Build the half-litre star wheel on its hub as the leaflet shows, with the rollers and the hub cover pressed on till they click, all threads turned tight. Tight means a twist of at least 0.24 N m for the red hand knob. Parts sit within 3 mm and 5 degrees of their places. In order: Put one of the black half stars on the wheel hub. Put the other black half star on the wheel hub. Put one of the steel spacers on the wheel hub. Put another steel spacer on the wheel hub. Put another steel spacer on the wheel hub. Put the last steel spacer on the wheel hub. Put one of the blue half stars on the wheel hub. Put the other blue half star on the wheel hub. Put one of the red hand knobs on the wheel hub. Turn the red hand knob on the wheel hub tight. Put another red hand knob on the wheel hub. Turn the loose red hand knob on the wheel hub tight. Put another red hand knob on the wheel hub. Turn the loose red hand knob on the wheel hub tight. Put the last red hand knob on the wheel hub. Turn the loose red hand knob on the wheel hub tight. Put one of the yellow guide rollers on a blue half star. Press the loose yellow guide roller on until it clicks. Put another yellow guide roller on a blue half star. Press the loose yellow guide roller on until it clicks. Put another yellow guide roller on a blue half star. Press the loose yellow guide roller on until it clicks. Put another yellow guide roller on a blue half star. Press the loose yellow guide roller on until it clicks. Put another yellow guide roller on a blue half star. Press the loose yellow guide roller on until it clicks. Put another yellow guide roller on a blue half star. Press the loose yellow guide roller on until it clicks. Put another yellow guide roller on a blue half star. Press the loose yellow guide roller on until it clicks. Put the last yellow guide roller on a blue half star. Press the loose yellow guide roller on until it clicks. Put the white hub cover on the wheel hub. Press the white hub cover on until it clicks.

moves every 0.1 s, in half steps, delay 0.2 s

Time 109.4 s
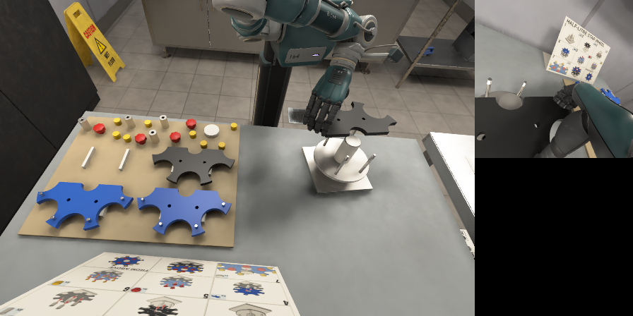C554 R565611363502599485448488415096t524475617i521592624m503587627r485592622l471611597e505536372

hold
hold
R496502499501500498500
R493506495501500496500
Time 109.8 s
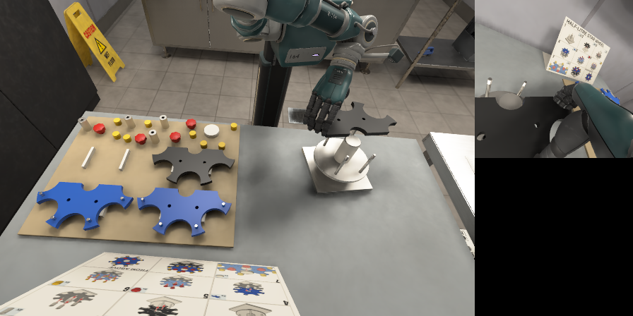C554 R565611364502599485448488415096t524475617i521592624m503587627r485592622l471611597e505536372

R494508498
R497510501
R503510503
R503508503
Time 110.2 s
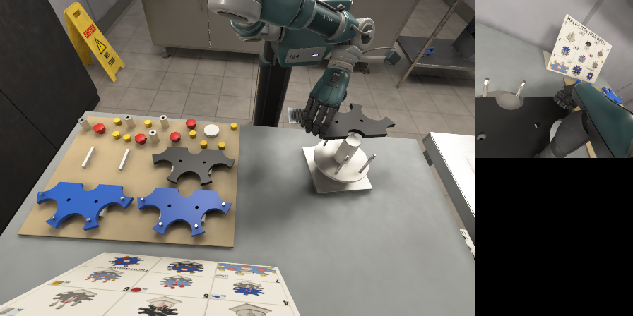C554 R564613363503599486448489415096t524475617i521592624m503587627r485592622l471611597e503537372

R501508503
R501510503
R501510503
R501510503
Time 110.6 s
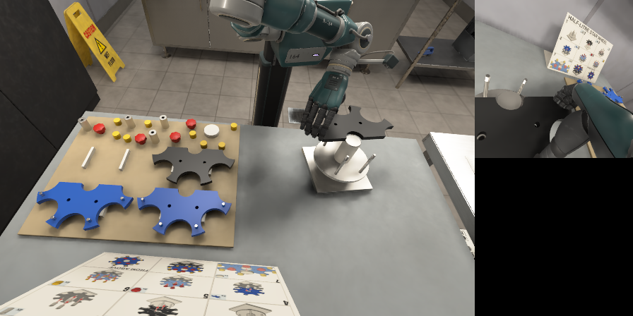C554 R564616363503599486448489415096t524475617i521592624m503587627r485592622l471611597e504539371

R501510503
R502510501
R504508501
R503506503
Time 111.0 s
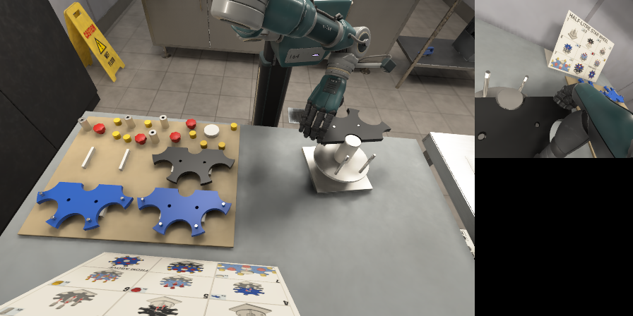C554 R564618363503599486448489415096t524475617i521592624m503587627r485592622l471611597e505540370

R501506503
hold
hold
hold
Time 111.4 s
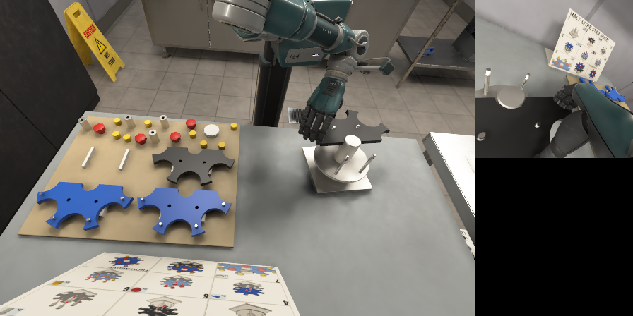C554 R564619363503599486448489415096t524475617i521592624m503586627r485592622l471611597e506541369

R504510501
R504524501
R501536503
R501542503e515520489
R502542501
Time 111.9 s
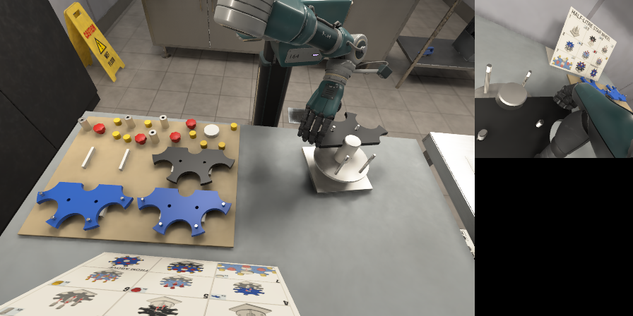C554 R564622363503599486448489415096t523475617i521592624m503586627r485592622l471611597e506542368

R502538501498500499500
R501532503
R501526503
R502520501
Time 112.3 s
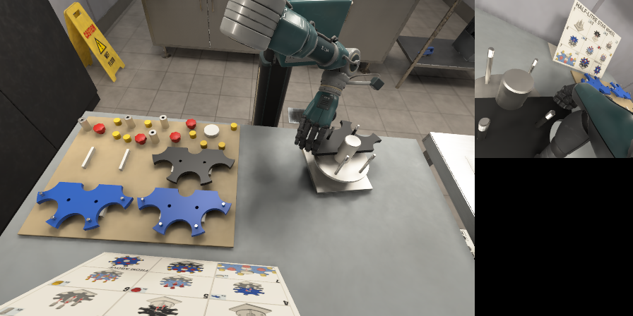C554 R564631363503599485448489415096t523475617i521592624m503586627r485592622l471611597e510546366

R502514501
hold
hold
hold
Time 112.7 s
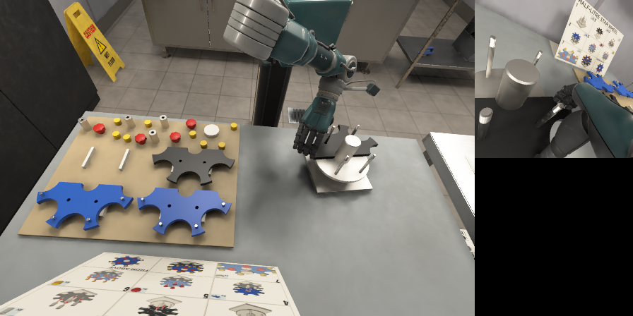C554 R564635363503599485448489415096t523475617i521592624m503586627r485592622l471611597e511550364

R502500501500500500500t492514505i503481500m500490499r499486500
R502498501t497504502i502494500m500496500r499494500
Rt500499500i500501500m500501500r500501500
Rt500499499i500502500m500501500r499501500l500502499
R501498503t500500499i501502500m500502500r499502500l500503498
R501496503t500500499i501502500m500502500r499502500l500503498
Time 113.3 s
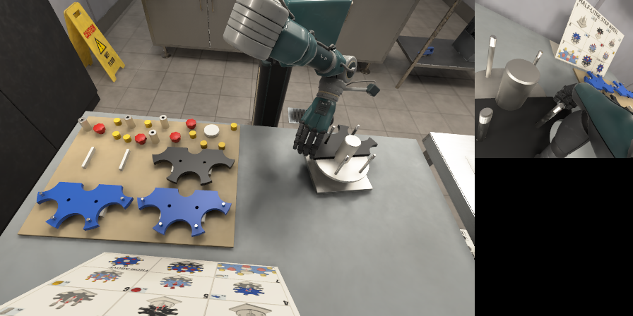C554 R564635363503599485448489415096t523472616i520592624m503587627r486592622l471611597e511550364

R501484503t499498497i501506500m500507499r499507500l500503497
R501468503t493495495i501517498m501517499r501519496l500506495
R500438504t493494493i500521493m501523494r501518495l499509491e479458522
R500412504t494498498i500513495m501519494r502514495l499508492
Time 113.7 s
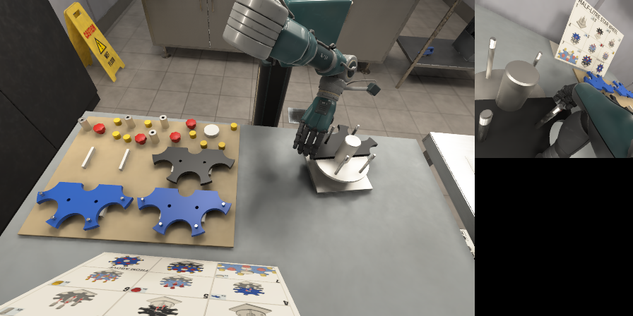C554 R564633362503599485448489415096t523470613i521599624m503593627r485598622l471614596e510548365

R502386505t498502502i500503497r501505497
R499372504500496500500t499504504i500502498r501502499l500501499e451426556
R489366500502486501500t499505503i500502497l501499502e429420573
R477368500502472501500t499505503i500503497l501497503e403446574
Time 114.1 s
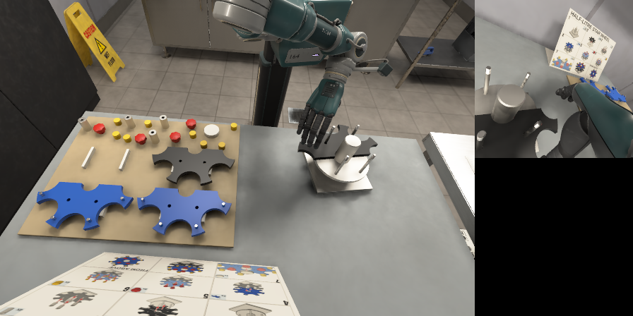C554 R564617363503599485448489415096t516467610i521612621m504614621r487615617l470622587e505539370

R460372498502458501500t500505503l501497503e372488566
R448378495500446500500t500505503l501497503e354522562
R445388494500438500500t501505503l501496504
R447400493499438502500t502504502l501496504
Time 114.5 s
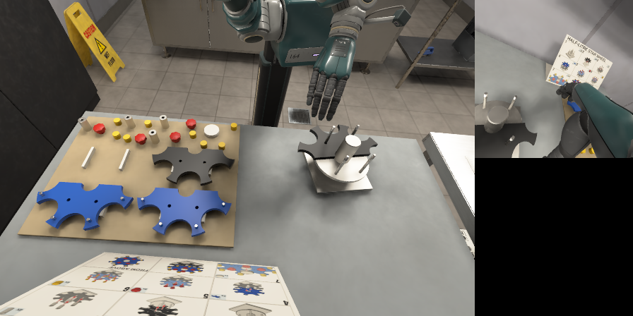C554 R560590362506599487465490407096t515473615i521614619m504615621r487616617l471619590e485528385

R455420494499448502500l500496504
R465442495499458502500l500497503
R479472498500472500500
R489494500500484500500t499500500
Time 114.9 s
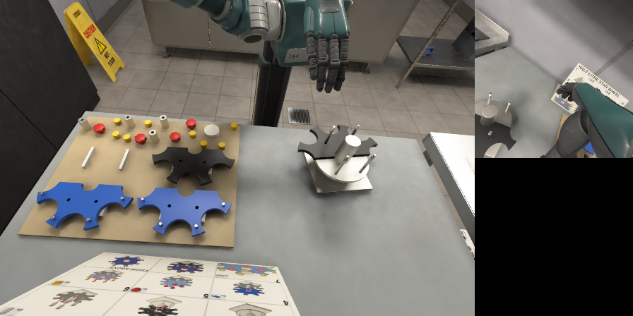C554 R548569360511599490505489401096t517478617i521615619m504615621r487616617l472615595e461538395

R497504503499492502500t498500500
hold
R503500503500500500500
hold
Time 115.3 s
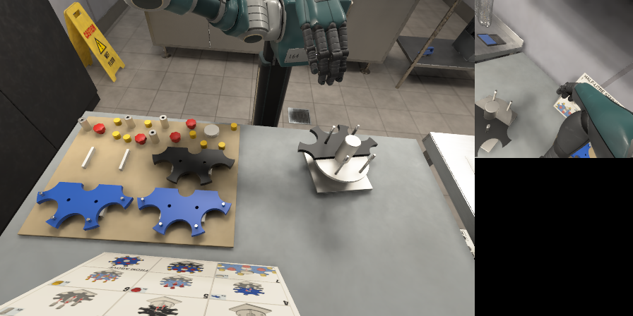C554 R545566360512599492519489402096t516479618i521615619m504615621r487616617l472613596e455543397

hold
R501500503e495494513
Re494480528
Re495472536
Re496472539
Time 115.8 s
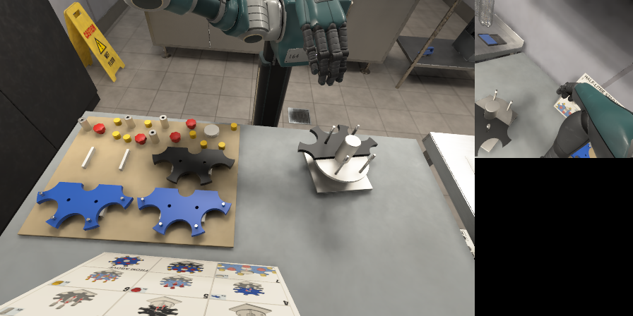C554 R545566359512599492519490402096t515479618i521615619m504615621r487616617l472613596e455543398

Re498472540
Re498472540
R501498503e500472539
Re499482525
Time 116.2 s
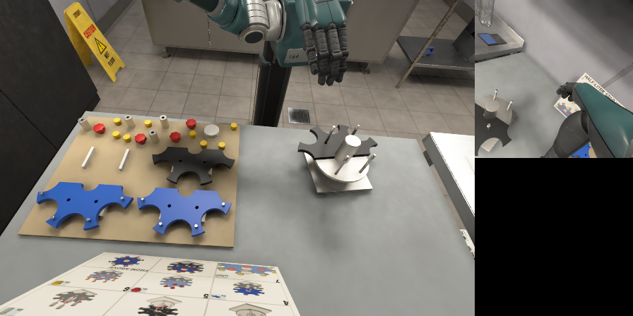C554 R545566360512599492519490402096t515479618i521615619m504615621r487616617l472613596e455536406

R501498503
hold
hold
hold
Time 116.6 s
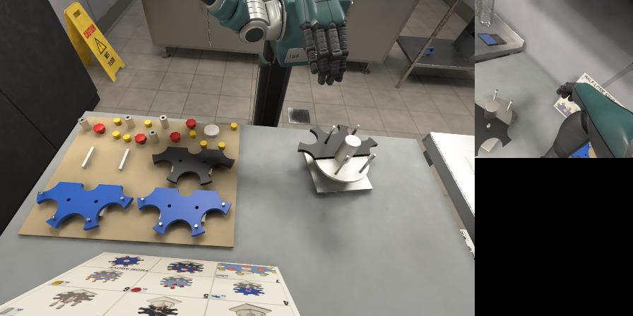C554 R545566360513599492519490402096t515479618i521615619m504615621r487616617l472613596e455532411

R503516503e494516489
R501536503e488532476
R494568500500492500500e475560469
R484590498500482500500e459582478
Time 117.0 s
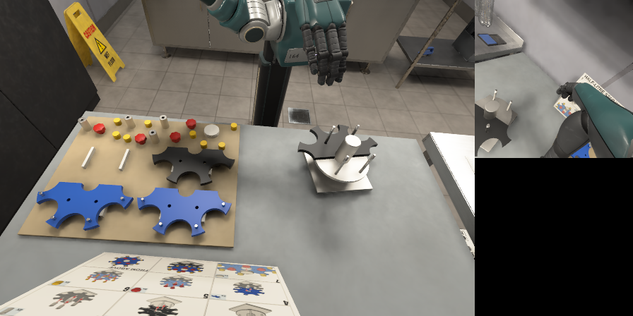C554 R545567360513599492519489402096t515479618i521615619m504615621r487616617l472613596e455533410

R464604495502460501500e435616503
R445602492502440501500e421640532
R435588492500428500500e431636551
R436572493500426500500
